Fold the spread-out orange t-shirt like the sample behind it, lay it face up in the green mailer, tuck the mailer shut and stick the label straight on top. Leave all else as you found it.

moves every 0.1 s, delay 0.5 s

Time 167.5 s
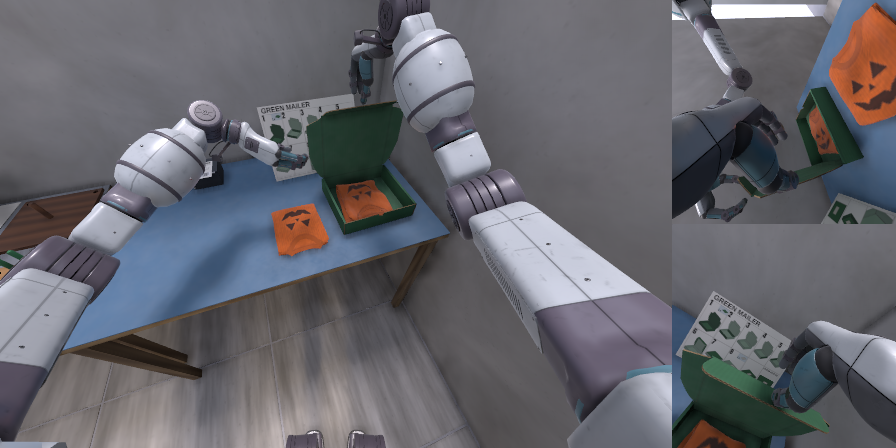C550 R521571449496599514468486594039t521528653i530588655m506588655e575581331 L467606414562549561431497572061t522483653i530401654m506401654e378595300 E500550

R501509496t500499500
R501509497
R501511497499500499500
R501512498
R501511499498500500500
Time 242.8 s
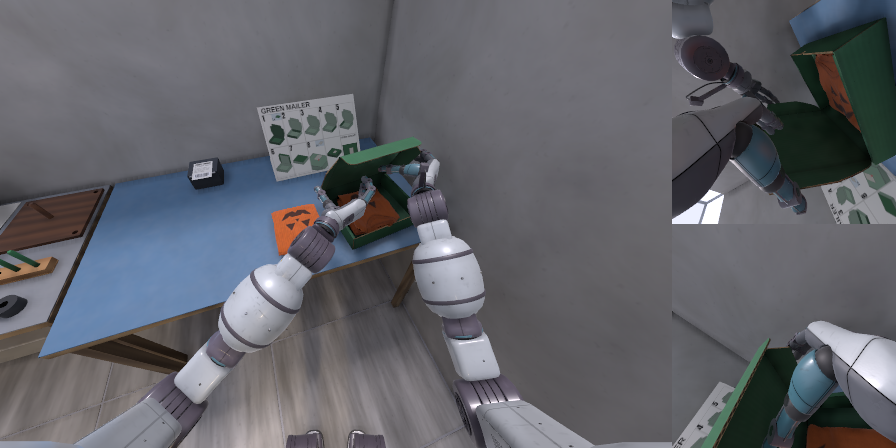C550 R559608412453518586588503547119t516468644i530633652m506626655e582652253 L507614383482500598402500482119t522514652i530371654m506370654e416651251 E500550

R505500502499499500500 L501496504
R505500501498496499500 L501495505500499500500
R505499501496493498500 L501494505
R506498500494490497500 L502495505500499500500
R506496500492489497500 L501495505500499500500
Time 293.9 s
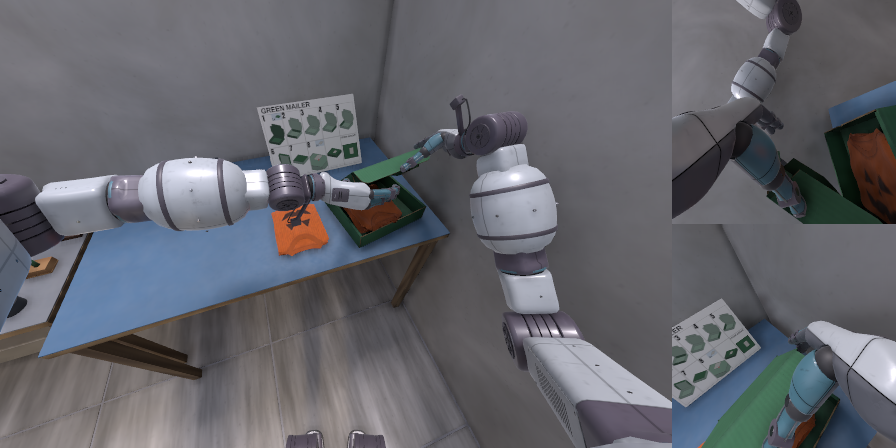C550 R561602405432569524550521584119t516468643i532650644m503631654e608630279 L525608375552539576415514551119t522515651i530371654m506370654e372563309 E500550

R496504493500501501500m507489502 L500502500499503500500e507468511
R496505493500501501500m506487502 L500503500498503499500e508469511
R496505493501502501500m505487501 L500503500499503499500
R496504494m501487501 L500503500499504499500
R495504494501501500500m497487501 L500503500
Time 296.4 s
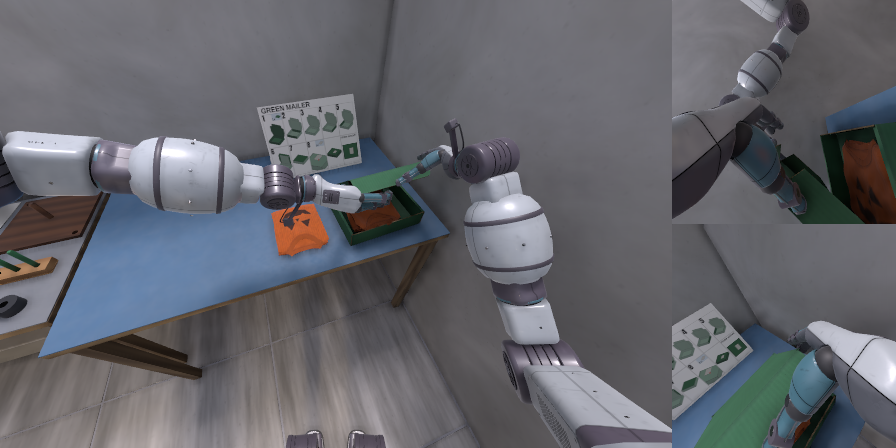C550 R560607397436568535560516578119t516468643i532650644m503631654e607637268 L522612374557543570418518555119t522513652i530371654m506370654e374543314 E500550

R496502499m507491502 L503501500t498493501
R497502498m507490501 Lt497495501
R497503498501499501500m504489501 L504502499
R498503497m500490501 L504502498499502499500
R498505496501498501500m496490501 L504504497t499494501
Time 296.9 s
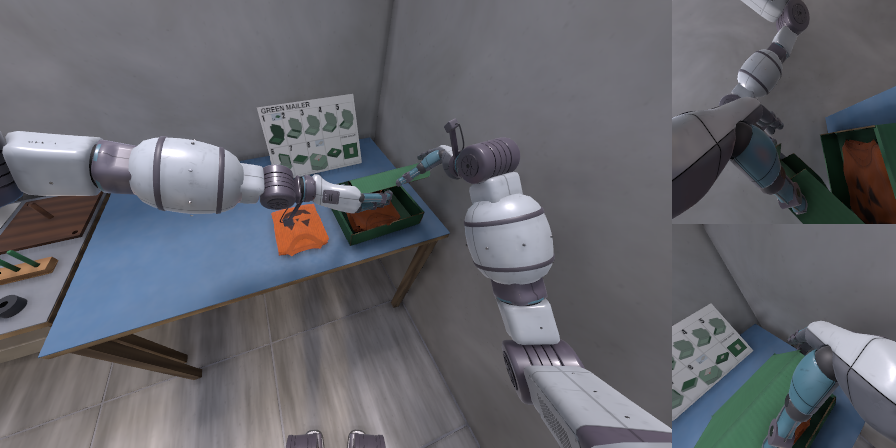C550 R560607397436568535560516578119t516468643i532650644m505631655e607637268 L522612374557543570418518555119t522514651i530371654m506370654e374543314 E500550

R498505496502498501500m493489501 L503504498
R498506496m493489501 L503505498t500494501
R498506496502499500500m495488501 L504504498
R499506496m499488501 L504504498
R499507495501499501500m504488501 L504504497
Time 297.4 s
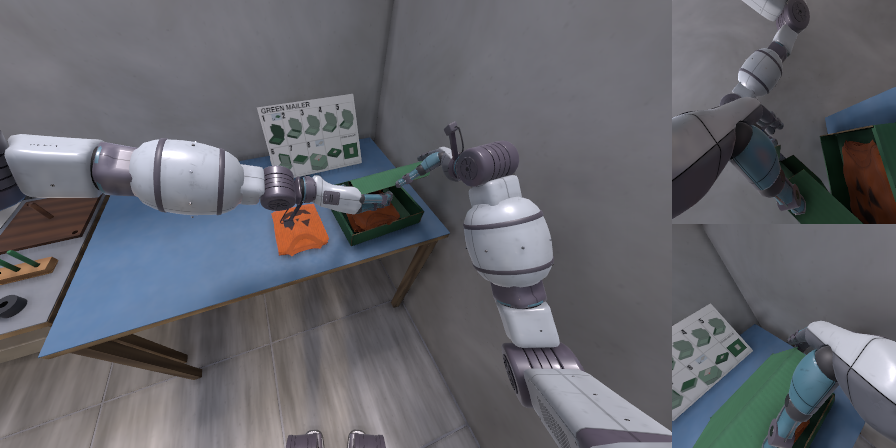C550 R561609396436568536560515578119t516468643i532650644m509632655e607638266 L522613373557543570418518555119t520514651i530371654m506370654e374544314 E500550

R499507495501499501500m508488501 L504503497500502499500
R499507495502499501500m507488502 L504504497t497496500
R498506496502499501500m507488502 L504505498500503499500t497496500
R498506496m507489502 L504505498
R497506496501499501500m505489502 L504504498
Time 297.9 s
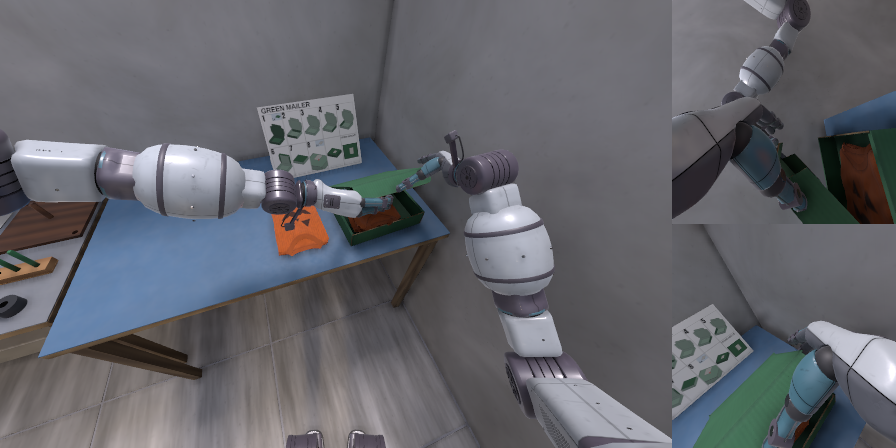C550 R561611395436567538560512579119t516468643i532650644m500630654e607640262 L523615372557543570419519555119t523512652i530371654m506370654e374547314 E500550

R497507496502499501500m502490502 L504505498
R497506496502498500500m498489502 L503505498
R498506496502498500500m494489502 L503505498499502499500t500496501
R498506497m493488502 L504505498
R498508496502499501500m493488502 L504505498
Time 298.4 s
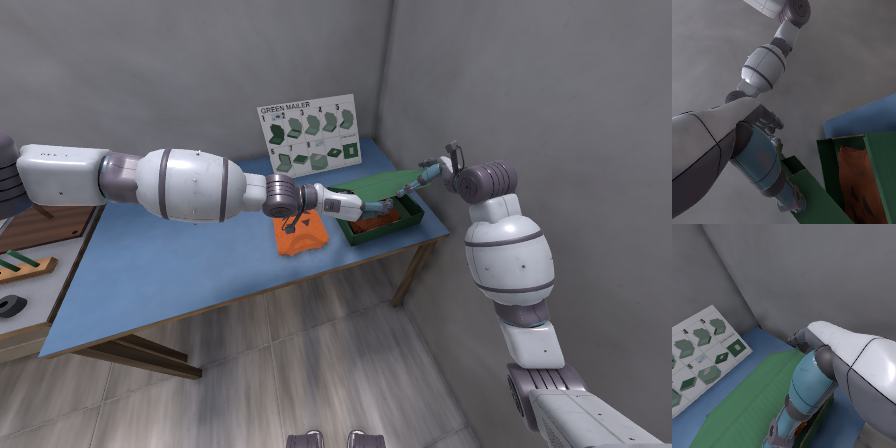C550 R562614393436565540560510579119t516468643i532650644m510631654e607642257 L523617371558543569419519556119t520512651i530371654m506370654e374548314 E500550

R499507496502499501500m497488501 L503505498500502500500
R499507496502499501500m502490501 L503504499
R499506497m507492500 L503504499
R499507497501499500500m507495500 L503505498500502499500
R499507497502499500500m507497499 L503506498
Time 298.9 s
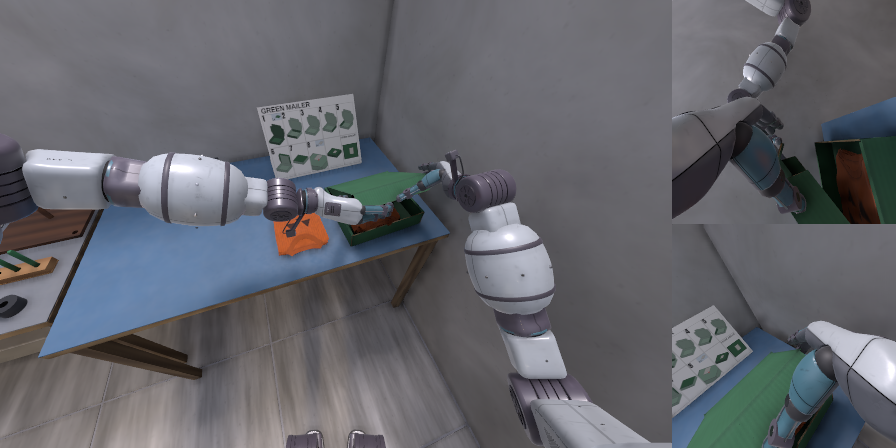C550 R562616392436564542560507580119t516468643i532650644m502630655e607643252 L524619369558544569419520556119t522513651i530371654m506370654e374550314 E500550

R499507497m507498500 L503506498499502499500
R499506497502500501500t499500500m507498501 L503506498t501495501
R499506497502500501500t498501500 L503505498
R499506497502499500500t499500500m501494503 L503506498t502496501
R499506498502499500500m496491503 L503505498500502499500t503496501
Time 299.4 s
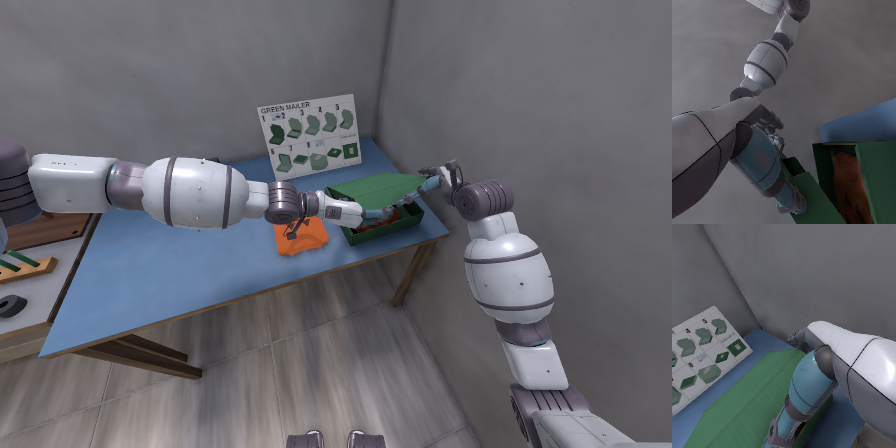C550 R562619390436563544559505580119t516468643i532650644m505629654e606645248 L524621368559544568420519557119t520513651i530371654m506370654e375552314 E500550

R499506498502499500500m493489503 L503505498
R498506498502500500500m493486502 L503505499499502500500
R498505498502500500500t500497498m495487501 L502505499
R498504498t500498498m499489500 L502503499
R498504498t501499499m505492500
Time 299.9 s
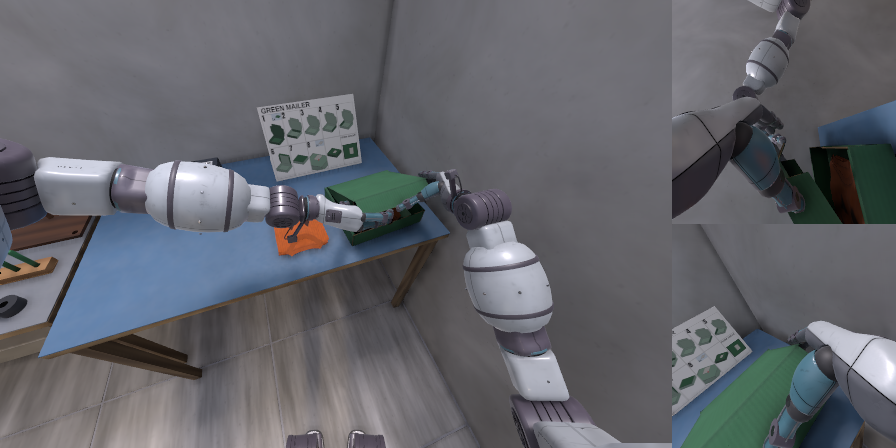C550 R563622389436561546559502580119t514469644i532650644m510634654e606646244 L524624367559544568420520557119t520512651i530371654m506370654e375553314 E500550

Rm507494500 L502501500
R498502499t501502502m507495500 Lt499496501
Rt500502502m507495500 Lt499496501
R498501500501499500500t498503501m507494500
R498500500t496498498m506493501
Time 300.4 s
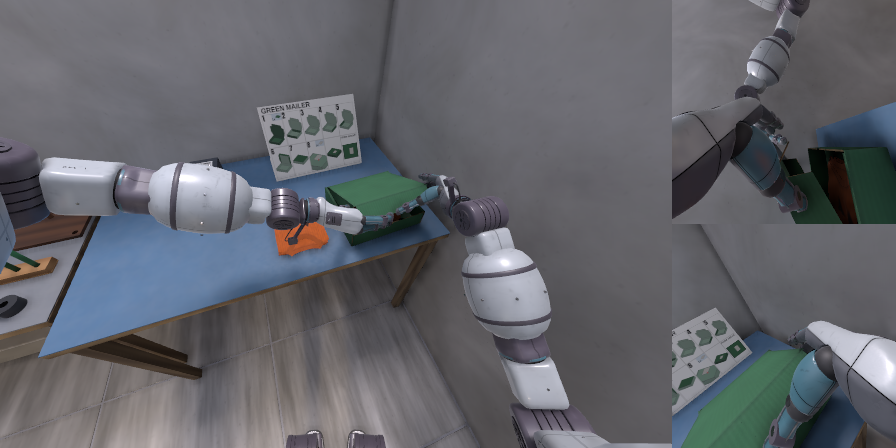C550 R563625388436560548560500580119t515468643i532650644m500629655e604647241 L525626366560545567421520557119t523512651i530371654m506370654e376553315 E500550

Rt495494495m503491502
Rt496497497m499491503
Rt501499499m495492503
Rt505501501m493491503
Rt506501502m493490502
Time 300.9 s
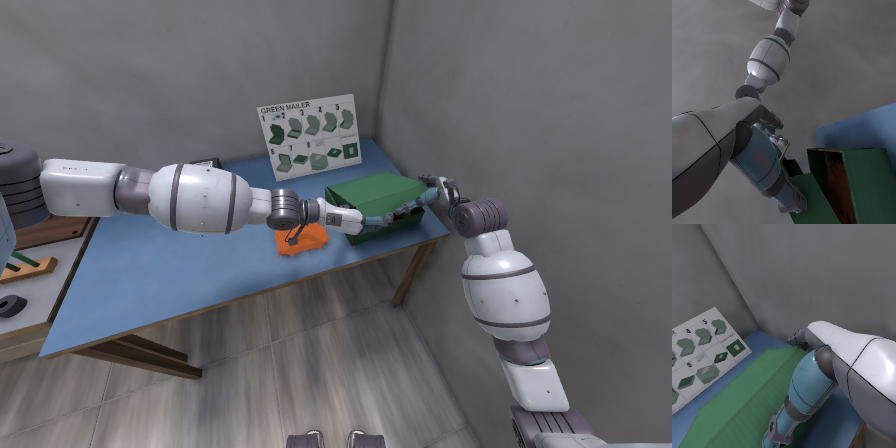C550 R563625388436560548560500580119t516472645i532650644m509632653e604647240 L524626366559545567421520557119t522513651i530371654m506370654e376553315 E500550

Rt503502502m497489501
Rt500502502m502490501 L502500500
Rt499501500m508492500
Rt498500500m508494500 Lt499496501
Rt495499498m507496499
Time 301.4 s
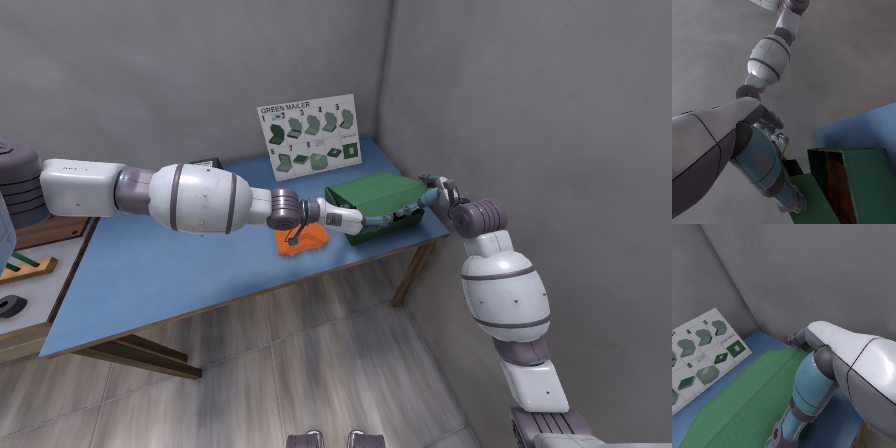C550 R563625388436560549560499580119t516469643i532650644m502631655e604648240 L525626366560545567421520557119t522512651i530371654m506370654e376553315 E500550

Rt496500500m507496499
Rt495502500m506496499
R499500500500499500500t497505502m504495501
Rt496501499m499493502
Rt500499500m495493504
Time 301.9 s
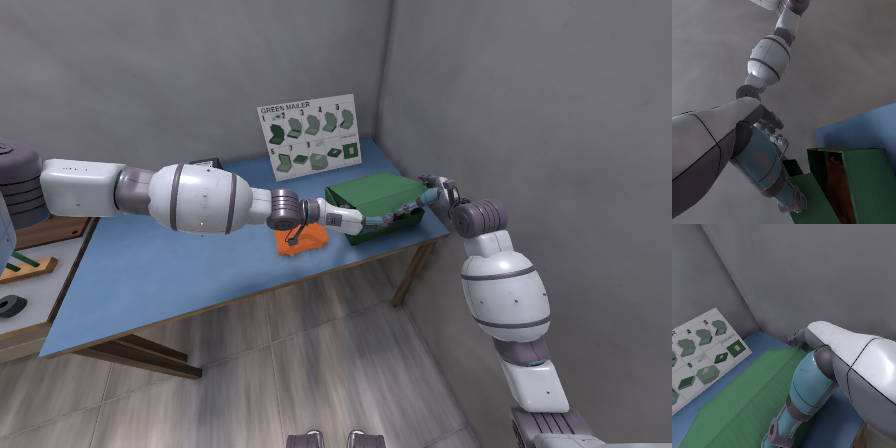C550 R563625388436560548560500580119t516470644i532650644m506630654e604647240 L525626366559545567421520557119t522513651i530371654m506370654e376553314 E500550

Rm493493503
Rt504498499m493492503
Rt502492496m496490502
Rm500488501 L502500500500501499500
Rt502497499m506490501
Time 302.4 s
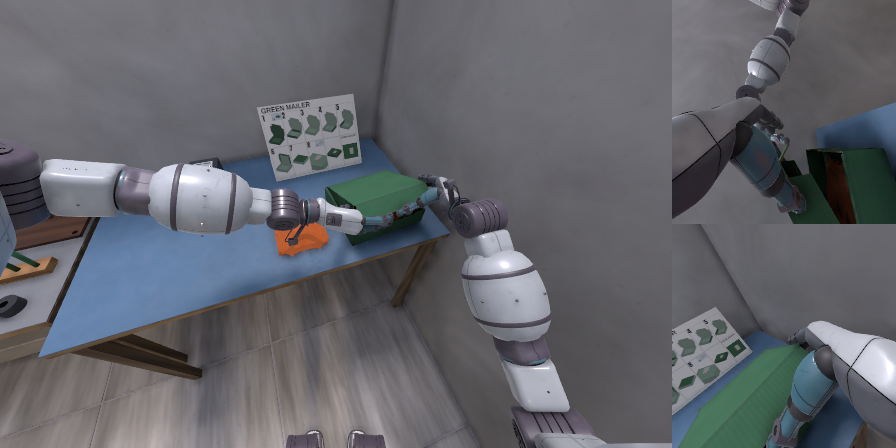C550 R563625388436560548560500580119t510473645i532650644m509632653e604647240 L525626366560545567421520557119t521513651i530371654m506370654e376553315 E500550

Rt503500500m508492500
Rt503501501m507494500
Rm507495499
Rt501501501m507495499
hold
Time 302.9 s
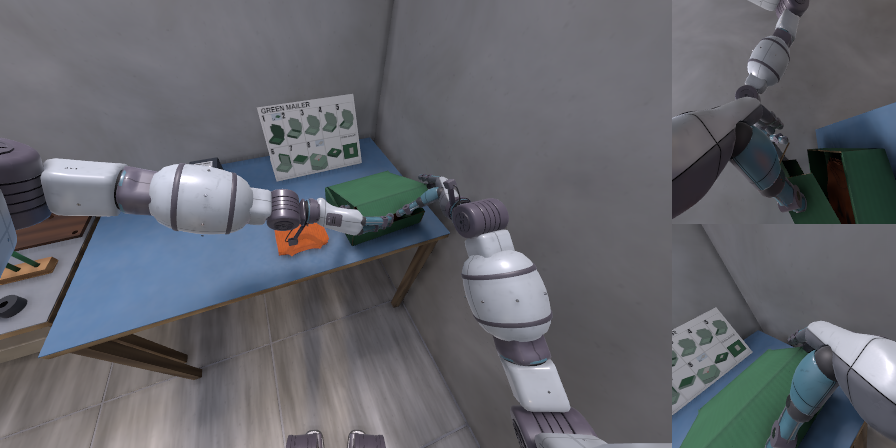C550 R563625388436560548560499580119t512467642i532650644m500630655e605647240 L525626366560544567421520557119t522513651i530371654m506370654e376554314 E500550

Rm502494501 Lt501496501
Rt498502501m497492503
Rt497504501m493493503
Rt496504501m493493503
Rt497503500m493491503
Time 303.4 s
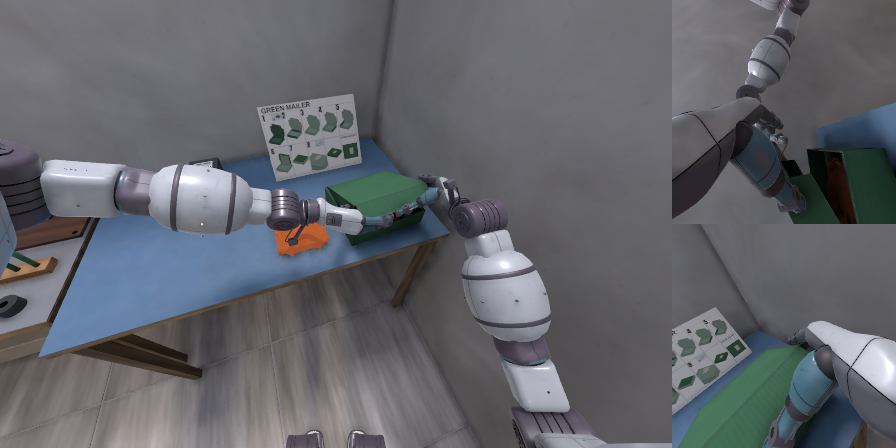C550 R563625388436560548560500580119t515468643i532650644m510631653e604647240 L525626366560544567421520557119t521513651i530371654m506370654e376554314 E500550

Rt500504502m498490502
hold
hold
hold
hold
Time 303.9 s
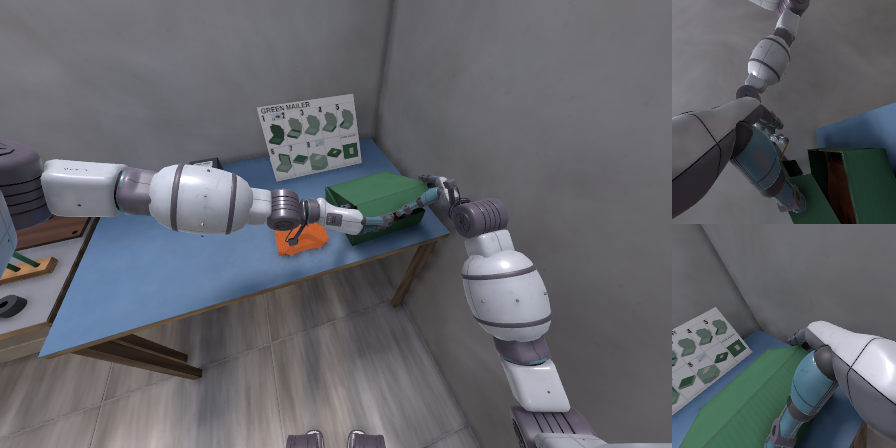C550 R563625388436560548560500580119t511472644i532650644m501632655e604647240 L525626366560544567421520557119t522512651i530371654m506370654e376553315 E500550

hold
hold
Rt498497498i499494503m508500498
Rt497497498m508502498
Rt496498498m508502497
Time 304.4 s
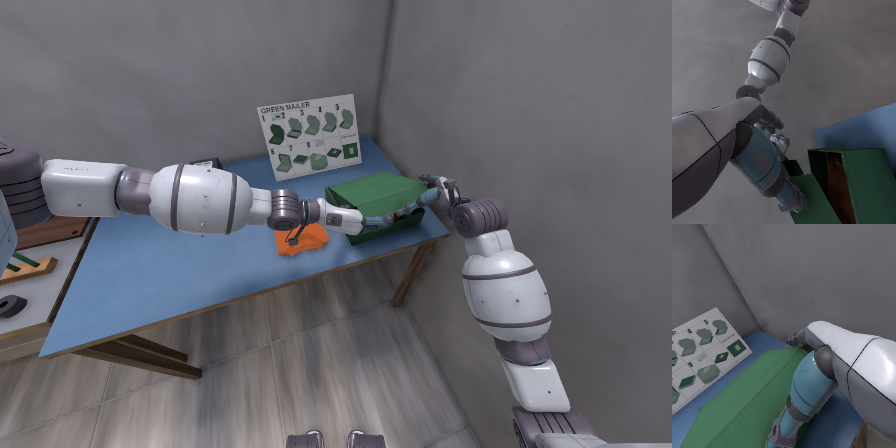C550 R563625388436560548560500580119t512473645i532650644m499630655e605647240 L525626366560544567421521557119t522512651i530371654m506370654e376553315 E500550

Rt499499500i499502499m508498499
Rt501499500i498506497m507493501
Ri497506497m506488503
Rt500493495i496505496m504490503
Rt499492495i497501499m500490503
Rt500496497i500496502m496490503
Rt501500501i502495504m493490503 Lt500496501
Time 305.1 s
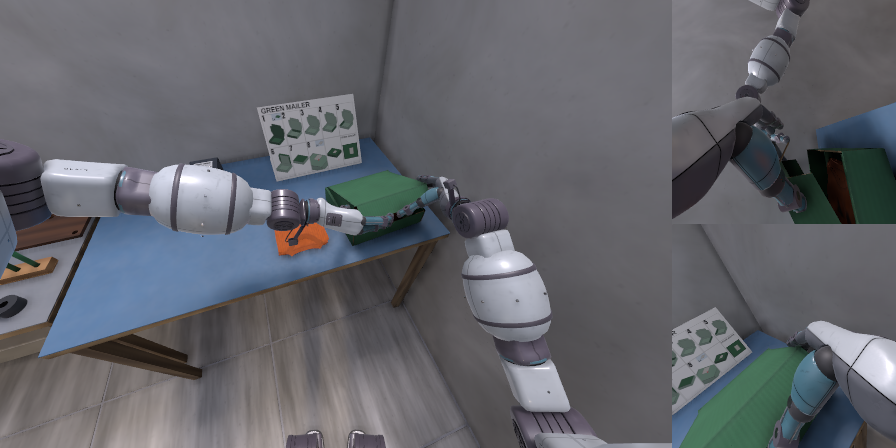C550 R563625388436560548560500580119t509473645i533645647m507636652e604647240 L525626366560544567421520557119t522512651i530371654m506370654e376554314 E500550

Rt501503502i502495503m493489503
Rm495487502
Rt498497498m500487501
Rt499499499m506489501 Lt498496501
Rt500500501m508491500
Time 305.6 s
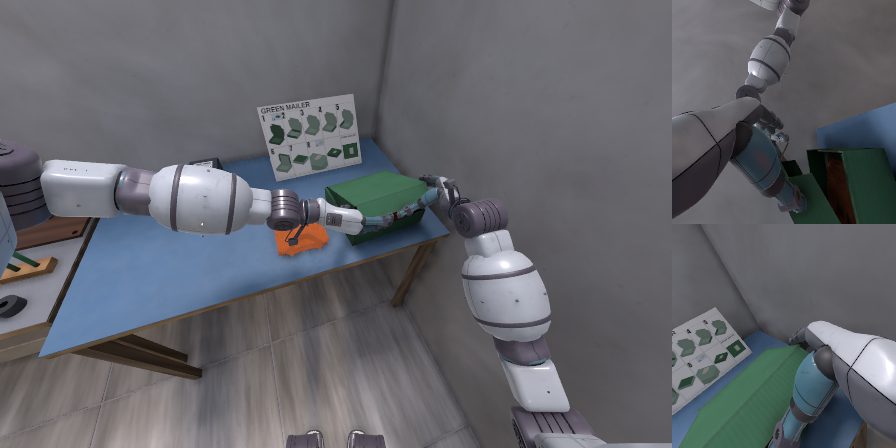C550 R563625388436560548560500580119t509466641i529648645m506633654e604647240 L525626366560544567421520557119t522512651i530371654m506370654e376554314 E500550

Rt501500500m507493500
Rt501499500m507494500
Rt500494497i501498501m507494500 Lt500495501
R498500500500500501500t500497499i501495503m506496501
Rt500497498i500494503m503496501 L503502500
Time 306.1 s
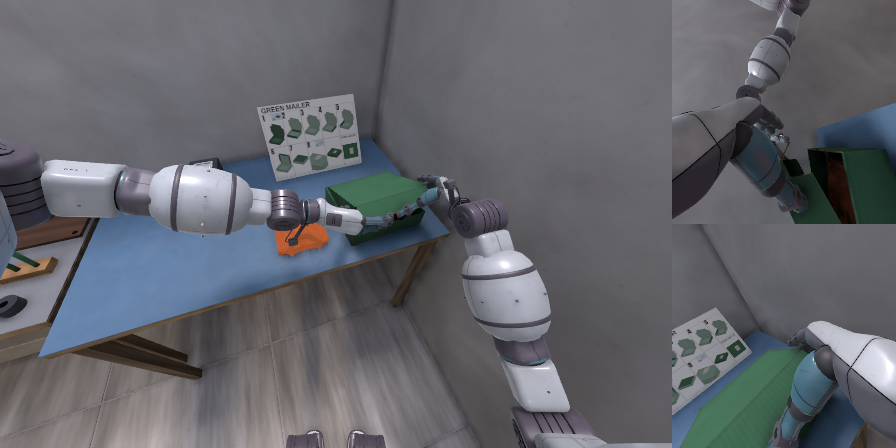C550 R563625388436560548560499580119t509471644i531644647m504629655e604647240 L525626366560544567421520557119t521513651i530371654m506370654e376554314 E500550

R497501499499500501500m499497502
Rt501492495i497494502m495496502 L503503500t501497500
R497501500499501501500t501498499i496495503m493496502 L503502500
R497501500t500501501i495494503m493495501
R496501500499502501500i497494503m497494501 L503502499
